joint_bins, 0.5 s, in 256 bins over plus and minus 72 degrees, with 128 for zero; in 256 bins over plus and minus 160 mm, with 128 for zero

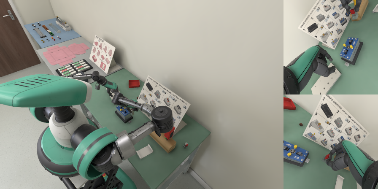R joints 97 21 -105 116 55 -90 115, 407 10 183, -1 1 -100, 96 -26 -1, 4, tips 15 33 124, 16 59 125, 6 45 63, -10 42 56, -22 42 51. L joints 37 75 -45 116 80 -51 -9, 438 249 157, 0 1 -100, -73 69 0, 9, tips 14 -29 124, 15 -64 125, 6 -44 74, -10 -40 66, -22 -39 60. Torso joints 368. Base. Camera -77 -515 1036, 53 48 -70, 66 -75 -1

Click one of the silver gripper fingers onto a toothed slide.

128 129 128 128 128 129 128 0 129 128 128 128 128 128 128 128 128 128 128 128 128 128 128 129 127 128 128 127 127 129 24 128 128 128 128 128 128 128 128 128 128 128 128 128 128 128 128 144 176 140
